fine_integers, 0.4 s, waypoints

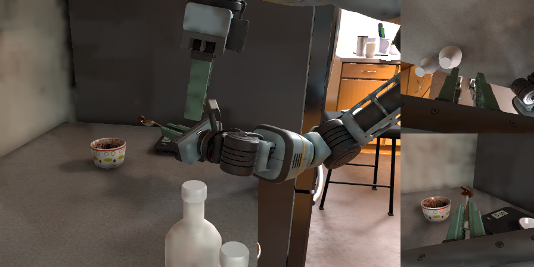R 653 -198 97, 82 -58 1, -55 -78 29, 8. L 534 154 248, 15 1 -99, 5 -100 0, 30. Camera 460 606 363, 14 -94 -31, -99 -15 2
65302,-19848,9733,18373,-2968,16814,816,53364,15357,24829,-31234,-709,-2397,2960

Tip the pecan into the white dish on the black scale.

61101,-23129,9836,18265,-3145,16673,34,53351,15359,24832,-31230,-711,-2401,2960
